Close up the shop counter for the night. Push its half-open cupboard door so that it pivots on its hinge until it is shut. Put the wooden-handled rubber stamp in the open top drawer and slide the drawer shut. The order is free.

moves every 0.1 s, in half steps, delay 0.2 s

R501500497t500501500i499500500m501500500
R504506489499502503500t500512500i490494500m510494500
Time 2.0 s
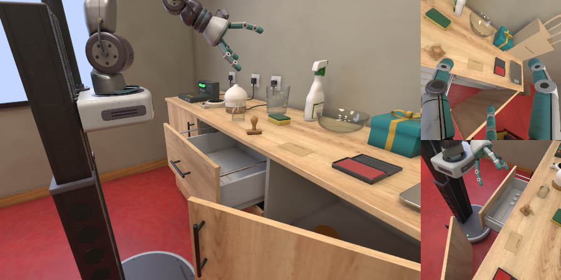C521 R526500424581559509526480405120t500431623i559534623m441534623e442424414

R506514475495504509500
R510528454493508514500t500511499i491495499m509495499
R511540431489512518500t500507499i491495499m509495499
R508552417488514521500t500506500i490494500m510494500
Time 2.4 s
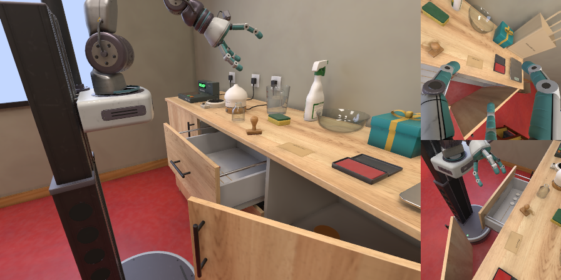C521 R526502421578562506524479405103t500442624i550529624m450529624e443424414

R502560409488516523500t500505500i496497500m504497500
R496564405490516522500t500505500i495497500m505497500
R490568406490516522500t500506500
R485568408491514519500t500500501i492496500m508496500
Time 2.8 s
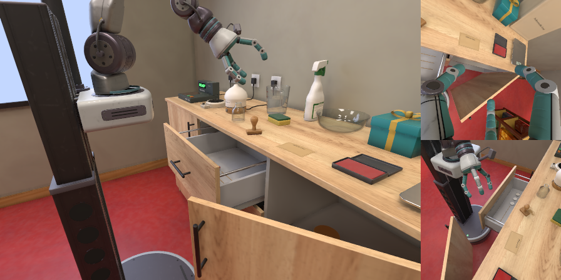C521 R527514404568573493518474405085t500450623i542524623m458524623e453426412

R480570408493514519500t500511500i479488497m521488497
R476572410494514516500t500501500i499499500m501499500
R475572410494514516500t500502499i505503500m495503500
R471572412495512513500
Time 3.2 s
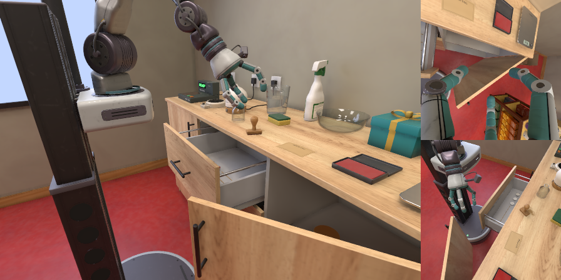C521 R524528386556581483513471405061t500457624i529517622m471517622e465431404

R468572416495512513500t500499500
R464572417497512512500
R463574418497512512500
R461574419496512511500
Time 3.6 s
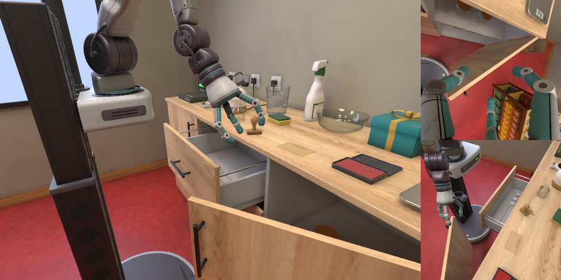C521 R519544369546585476507469405075t500455623i538522623m462522623e475439393

R459574420496512511500
R460574422498512510500
R461574423497512508500
R461578430499512507500
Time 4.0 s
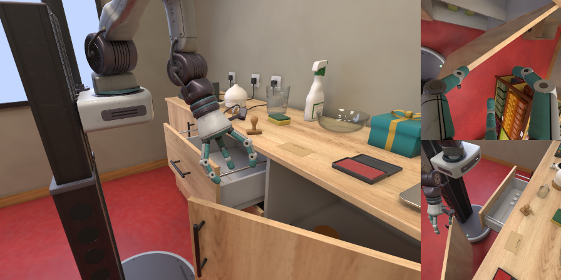C521 R511560353537588471502468405076t500455623i538522623m462522623e480452378

R463584433499510507500
R468590444501510506500
R475596461502510504500
R486592484503510501500
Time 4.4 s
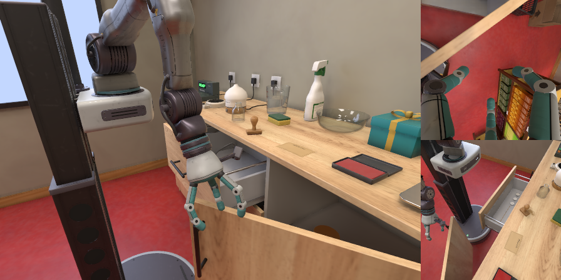C521 R504577338530590468496467406076t500455623i538522623m462522623e480467364

R498578505504508498500
R508552523503504497500
R517524536503500497500
R524508548504500494500
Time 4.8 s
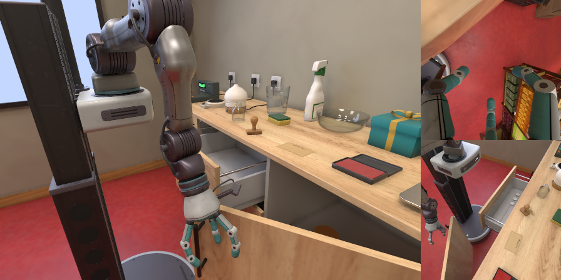C521 R502595336528591469490470405076t500455623i538522623m462522623e481485358

R530502557506502493500
R537502567507502490500
R546504576507502490500
R553504582508500490500
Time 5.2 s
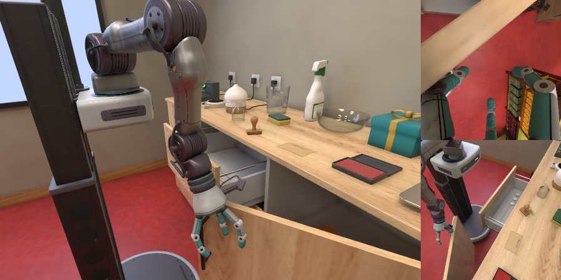C521 R507597346531591471488474404076t500455623i538522623m462522623e487488362

R557504582511500491500
R562504577511502491500
R565506576511502491500
R567506575511502491500
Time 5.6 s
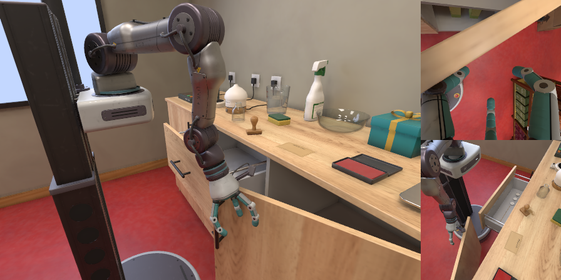C521 R518598362537590477486481403076t500455623i538522623m462522623e495489372

R568504572511502491500
R571504569512502492500
R574504565512502492500
R577504562510502493500
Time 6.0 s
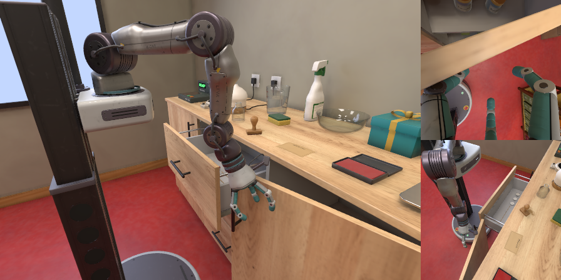C521 R531599377543589484483490402076t500455623i538522623m462522623e502491385

R575504558510502493500
R567502551509502496500
R553500540507502497500
R539500528
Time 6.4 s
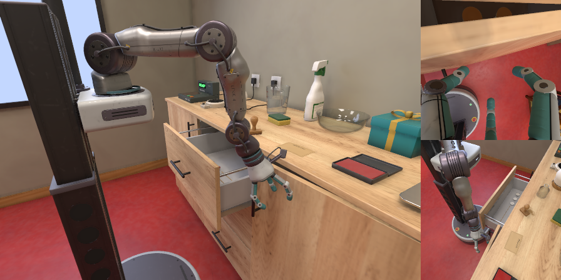C521 R547600389546588490482498402076t500455623i538522623m462522623e506494396

R529502520503500497500
R518500511
hold
hold
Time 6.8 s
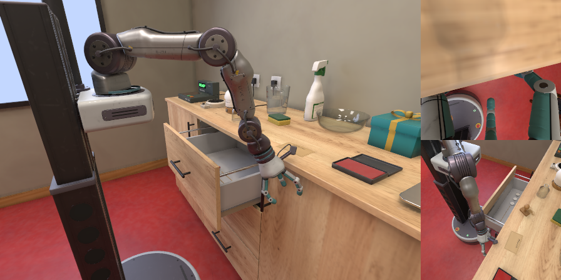C521 R555601394548588492481502402075t500456623i538522623m462522623e507497401

hold
R488490492497500499500t500505500i495497500m505497500
R469484485495496498500
R449482484490490498500
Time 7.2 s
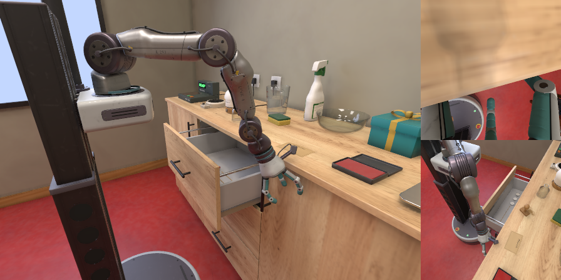C521 R555601395548588493481502402074t500457623i538522623m462522623e507497401

R437482487485480496500t500504500i496497500m504497500
R437480502480474496500t500506499i492495499m508495499
R446478520480468496500t500502500i497499500m502499500
R457470541483466497500t500508499i491495499m509495499
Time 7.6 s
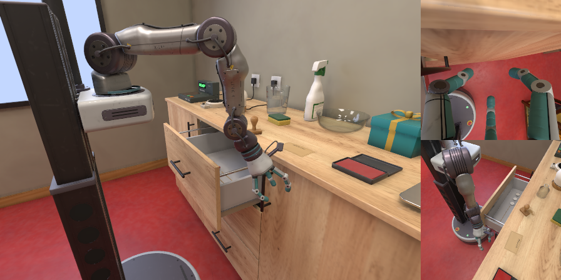C521 R545597392551586490491494401062t500463623i533519623m467519623e507492399

R469460558487466495500t500499501i502501501m498501501
R479452575489466496500t500498500
R487444587491464495500
R492440594494466496500t500498500i502501500m498501500
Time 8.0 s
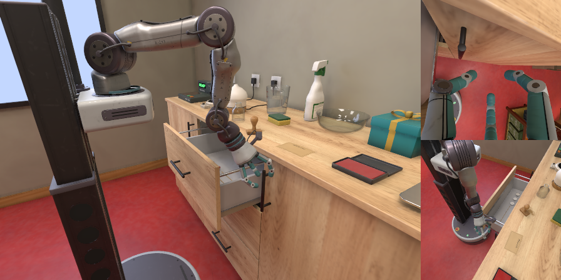C521 R536590401556583494515482403052t500467623i528516623m472516623e507486403

R495440595496466495500
R497440596497468497500
R500440597498468496500
R500442597498470496500
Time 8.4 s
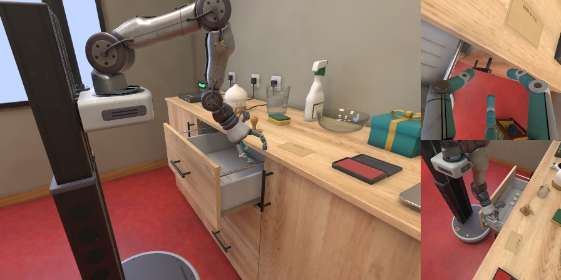C521 R535577420559581504538477410058t500464623i531518623m469518623e505475416

R500442597498468496500
R500442597498468495500
R497442596498468495500
R498446591496470495500
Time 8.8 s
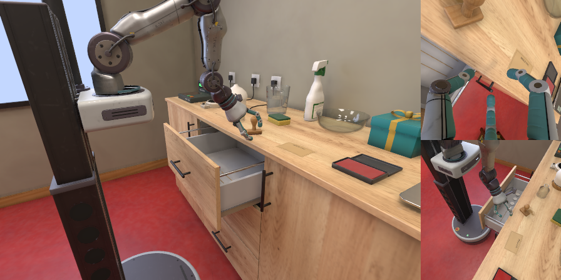C521 R535565440559580516557474422058t500464623i531518623m469518623e498464428

R496452583496472495500
R497466561498480496500
R497478537499488498500
R498488519499492498500
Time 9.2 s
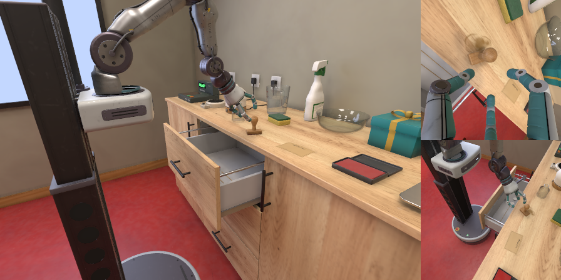C521 R535554459557578526571469436058t500464623i531518623m469518623e490455436

R498494510
R500498504
R500498500
hold
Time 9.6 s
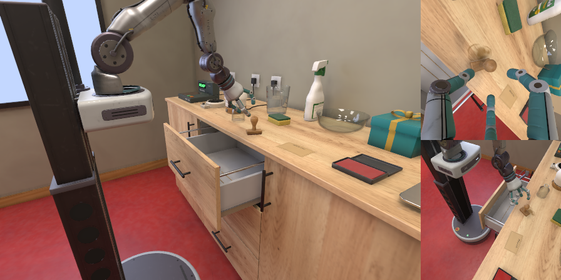C521 R534552463556578528573468440058t500464623i531518623m469518623e487453438

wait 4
R500498496
hold
hold
R498500496
hold
R504506500
R511516504500498500500
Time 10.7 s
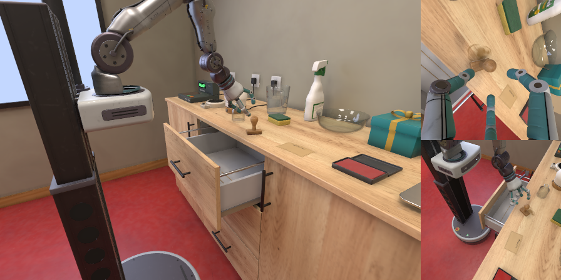C521 R534552462556578528573468440058t500464623i531518623m469518623e487453438

R519530509t500505500i496497500m504497500
R528542514499498498500
R531542515t500505500i496497500m504497500
R526536510t500501500i499499500m501499500
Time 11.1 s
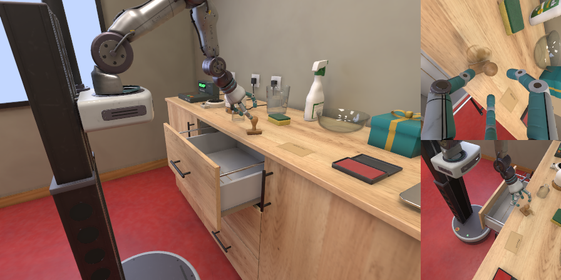C521 R537557464556578528574468440054t500467623i529517623m471517623e489456440

R519526507t500506499i493496498m507496498
R515520504500500500500t500502500i498499500m503499500
R510514502t500506499i493496498m507496498
R504506500t500500501i501500501m499500501
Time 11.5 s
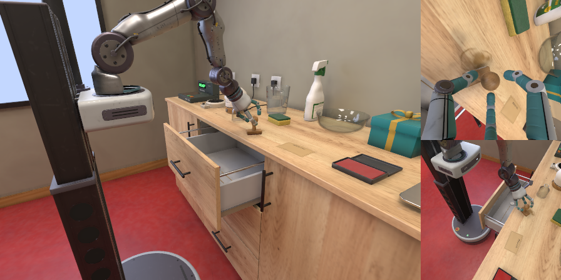C521 R542564467557578528574468441044t500472623i524514623m475514623e494464442

Rt500499500
hold
Rt500505500i496498500m504498500
Rt500505500
Rt500505500
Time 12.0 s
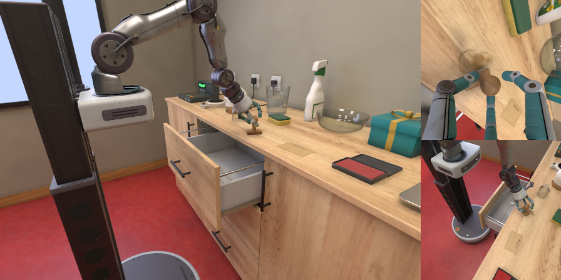C521 R543565467556578528574468441042t500472623i524514623m476514623e495467442

Rt500505500i496498500m504498500
Rt500505500i496498500m504498500
Rt500505500i496498500m504498500
Rt500501500i496498500m504498500
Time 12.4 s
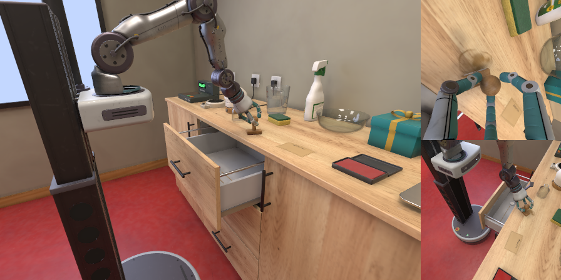C521 R543565467556578528574468441031t500478623i519511623m481511623e495467442

Rt500504498i495497498m505497498
Rt500510496i487493494m512493494
Rt500516493i481489489m519489489
Rt500516492i481489488m519489488
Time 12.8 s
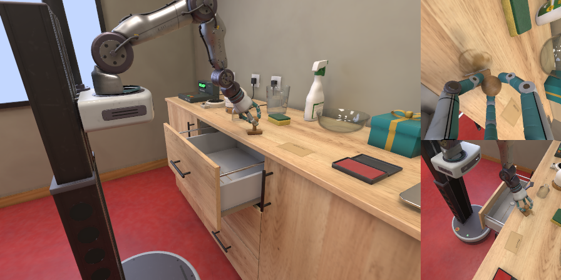C521 R543565467556578528574468441026t500481623i517510623m483510623e495467442

Ri482489489
Rm518489489
Ri483490490
hold
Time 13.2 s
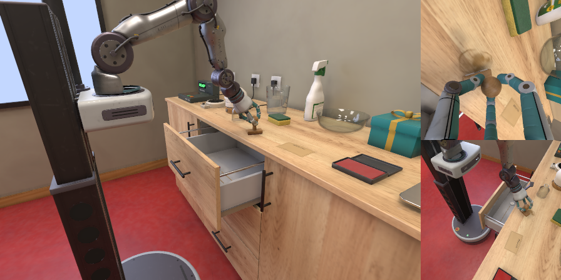C521 R543565467556578528574468441023t500482623i516509622m484509622e495467442

R497490497
R493474494
R486462489
R475456485498500501500
R466458478
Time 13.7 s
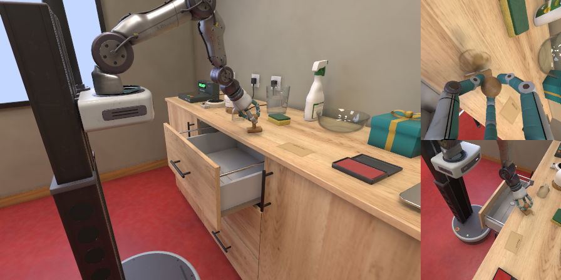C521 R543562467557578528574467441023t500482623i516509622m484509622e494465442

R454470472497498503500
R445486466495498504500
R438500460495498504500
R437514458495498504500
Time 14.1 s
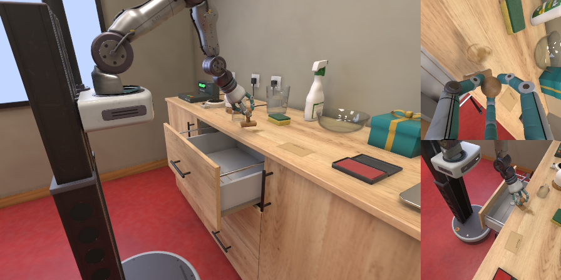C521 R535555463555579527575468442023t500482623i516509622m484509622e489456439

R441528461495496502500
R454532471495496502500
R471526480
R485518487
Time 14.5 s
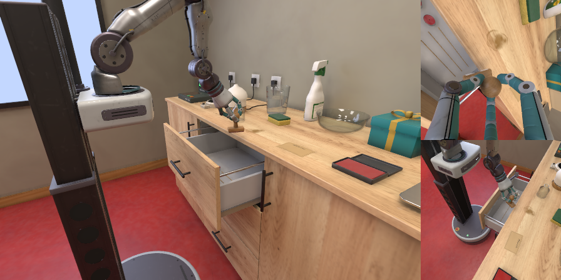C521 R522559455553581525577467445023t500482623i516509622m484509622e489454438

R491512491498500501500
hold
Rm518488489
Rm518488489
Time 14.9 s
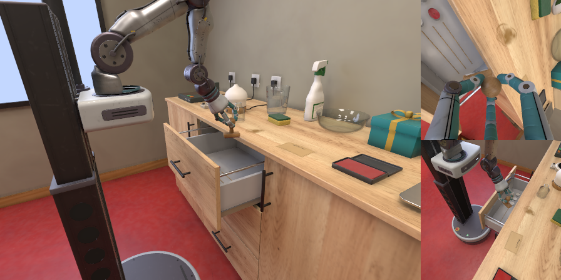C521 R519562453552582524577467446023t500482623i516509622m484509622e491458439

Rm518488489
Rm518488489
R496508495m518488489
R490524492499500503500m518488489
R483544488497498503500m518488489
R480568485495498504500m518488489
R482586484495496504500m518488489
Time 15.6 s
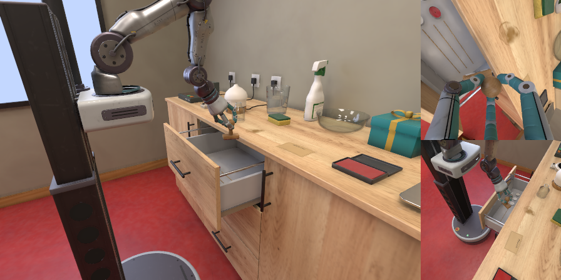C521 R518565452552582524577467446023t500482623i516509622m484509622e493460439

R488598488496496502500m518488489
R499602494497496499500m518488489
R514602498498496496500m518488489
R529596506499496494500m518488489
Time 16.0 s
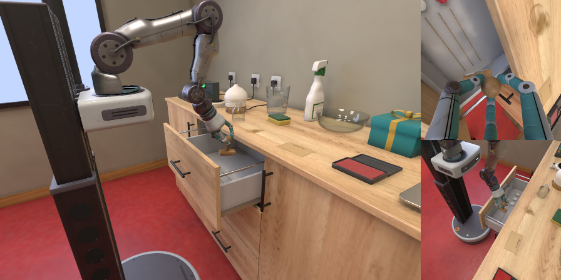C521 R514582450549584522579467449023t500482623i516509622m484509622e500478442

R543590513500494491500m517487489
R555584519501496488500m517487489
R563576526503496488500i484490491m517487489
R570566532505498487500i484490491m517487489
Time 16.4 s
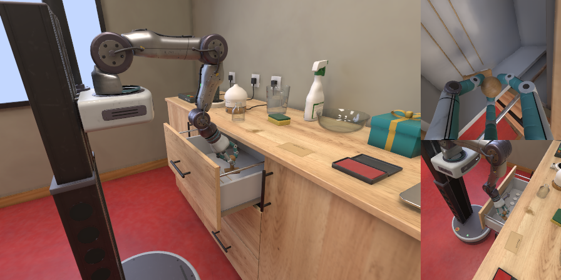C521 R520603451552582523579463452023t500482623i516509622m484509622e502500442

R572560537508500488500i484490491m517487489
R565550541509504491500i484490491m517487489
R551538540511506499500i484490491m517487489
R534528537511508506500i484490491m517487489
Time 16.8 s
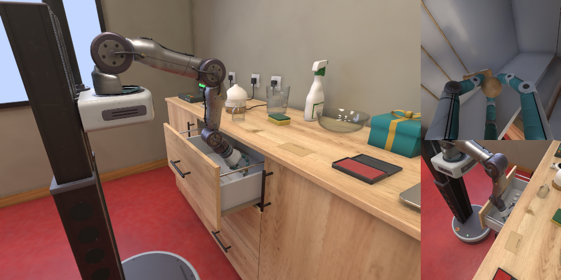C521 R535618458559577526577458452023t500482623i516509622m484509622e500517441

R516520530511510510500i484490491m517487489
R505516522509508509500i484490491m517487489
R501518513505506506500i484490491m517487489
R501516506i484490491m517487489
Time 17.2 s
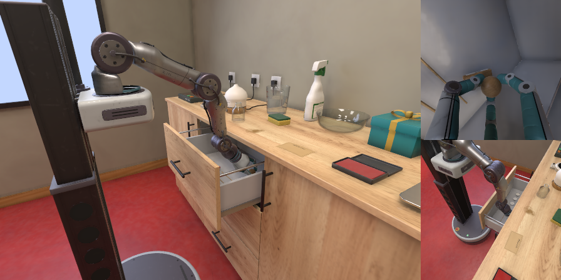C521 R542625466558576528575464444023t500482623i516509622m484509622e496526442

R501506502501502502500i484490491m517487489
Ri484490491m517487489
R497500499500500500500i483490491m517487489
Rm517487489
